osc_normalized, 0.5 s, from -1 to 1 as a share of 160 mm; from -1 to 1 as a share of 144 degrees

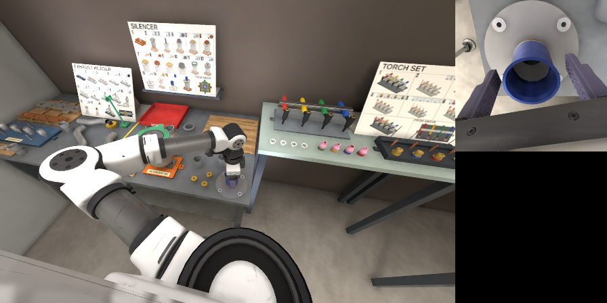R 589 67 62, 0 0 -100, 97 23 0, 80. Base. Head 11 49. Camera 247 16 610, 65 13 -75, 20 -98 0

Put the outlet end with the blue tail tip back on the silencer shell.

[0.001, -0.001, -0.010, 0.000, 0.000, 0.000, 0.27, 0.000, 0.000, 0.000, 0.000, 0.000]
